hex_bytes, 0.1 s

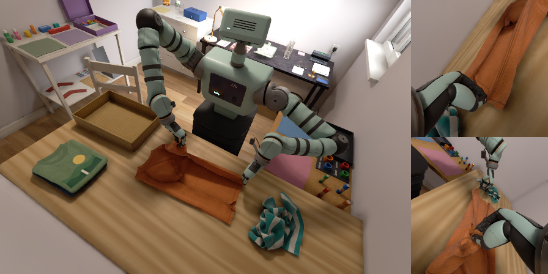R -36 673 544, 1 100 0, 79 0 -61, 0, tips 12 36 102, 17 46 104, 4 46 104. L 267 732 417, 7 99 8, 64 -11 76, 0, tips 13 -38 102, 17 -44 104, 4 -46 104. Base. Camera 794, 9 75 66, 99 -12 0

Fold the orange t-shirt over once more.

76A8288288037FC873FFF8008008008008008008008008007F17BF8087E6812765FFF800800800800800800800800800800800800
